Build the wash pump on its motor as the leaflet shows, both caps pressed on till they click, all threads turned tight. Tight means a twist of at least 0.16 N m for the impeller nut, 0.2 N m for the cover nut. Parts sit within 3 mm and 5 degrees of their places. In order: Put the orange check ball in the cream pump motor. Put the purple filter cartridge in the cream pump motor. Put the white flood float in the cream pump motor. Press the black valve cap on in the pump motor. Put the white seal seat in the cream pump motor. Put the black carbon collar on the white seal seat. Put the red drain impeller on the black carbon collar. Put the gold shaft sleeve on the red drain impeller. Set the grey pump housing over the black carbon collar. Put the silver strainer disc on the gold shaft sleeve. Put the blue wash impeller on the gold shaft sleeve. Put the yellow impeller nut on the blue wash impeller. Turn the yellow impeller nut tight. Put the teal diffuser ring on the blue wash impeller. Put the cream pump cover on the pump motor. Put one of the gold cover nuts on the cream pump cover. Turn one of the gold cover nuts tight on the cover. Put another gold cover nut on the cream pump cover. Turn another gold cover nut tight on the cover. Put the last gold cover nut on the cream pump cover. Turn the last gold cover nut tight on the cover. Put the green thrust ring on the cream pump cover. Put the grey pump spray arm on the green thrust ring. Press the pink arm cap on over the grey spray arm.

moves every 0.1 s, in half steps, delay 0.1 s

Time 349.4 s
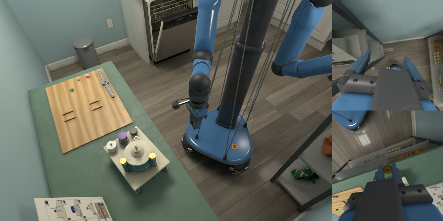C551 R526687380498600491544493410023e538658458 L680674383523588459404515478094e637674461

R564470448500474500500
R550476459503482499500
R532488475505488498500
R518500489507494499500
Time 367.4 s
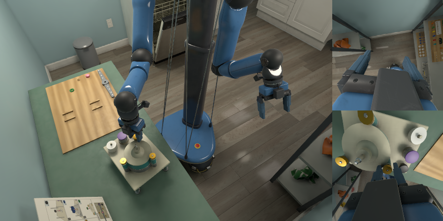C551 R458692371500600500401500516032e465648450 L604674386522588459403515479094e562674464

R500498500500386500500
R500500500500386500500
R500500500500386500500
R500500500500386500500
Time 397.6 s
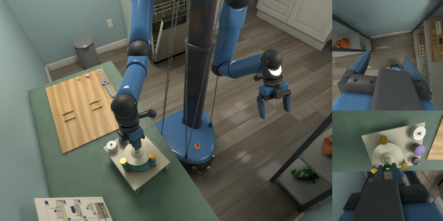C551 R461679355500600500436500577025e466628434 L604674386522588459403515479094e562674464

R500510500
R500510500
R500510500
R500510500
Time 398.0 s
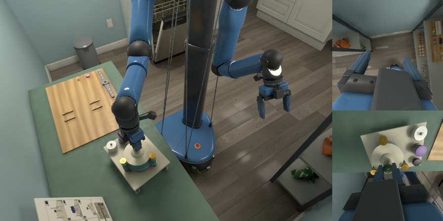C551 R461682355500600500436500577025e466628434 L604674386522588459403515479094e561674464

R500510500
R501510503
R500510500498500499500
R500510500
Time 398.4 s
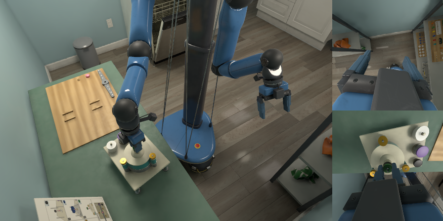C551 R461684355500600500436500577025e466629435 L604674386522588459403515479094e561674464

R500510500
R500512500
R500508500
hold
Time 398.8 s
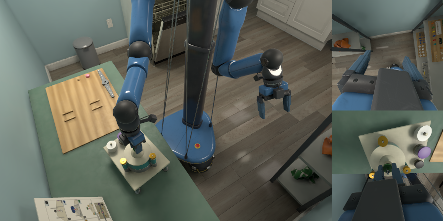C551 R461686354500600499436500577025e466629435 L604674386522588459403515479094e561674464

hold
R499502502500500500510
R499502502500500500509
hold
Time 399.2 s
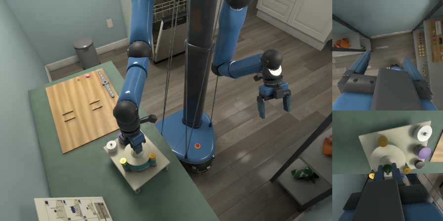C551 R461686355500600499436500577033e466629435 L604674386522588459403515479094e562674464

hold
R500500500
hold
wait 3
R500498500
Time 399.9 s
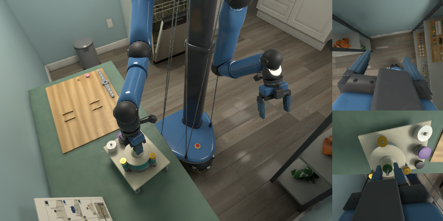C551 R461687355500600499436500577034e466629435 L604674386522588459403515479094e562674464

hold
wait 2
R500484500
R500466500
R497456505
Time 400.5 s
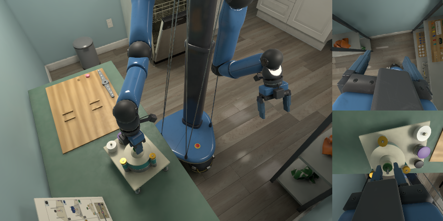C551 R461683354500600499436501577034e466629435 L604674386522588459403515479094e562674464

R493456515500498500500
R483468536502490501500
R471486562500484500503
R461506579490482502500
